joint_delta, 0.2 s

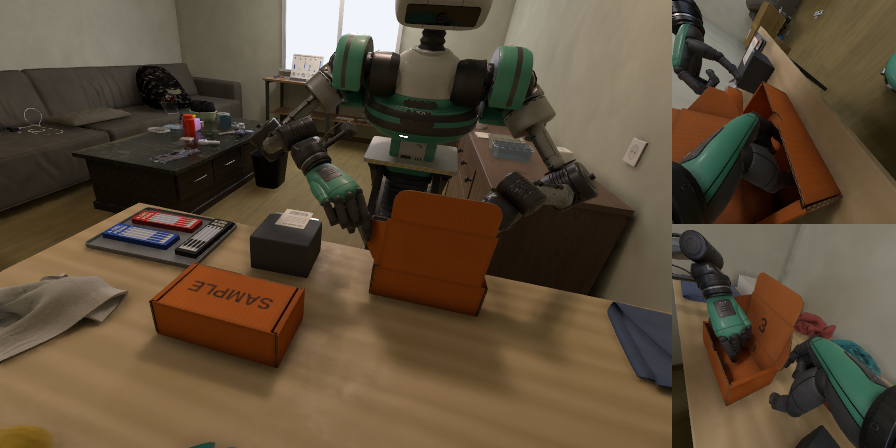R joints 41 38 -33 106 69 -57 0, 535 -64 108, 2 41 -91, 74 61 28, 28, tips 14 18 124, 14 78 126, 6 43 74, -10 41 66, -21 39 60. L joints 41 37 -38 100 70 -69 -58, 516 101 18, 27 1 -96, -3 100 0, 27, tips 13 -18 125, 15 -75 125, 6 -43 74, -10 -40 66, -21 -39 60. Torso joints 213. Base. Camera 1093 18 412, -86 -19 -46, -26 96 8

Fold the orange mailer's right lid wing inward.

R469498485580362507649499t500500500i501498500m500500501r500500500l500500500 L497495497480505503488500t504499500i501498501m500500499r500500500l500500500 B500500500
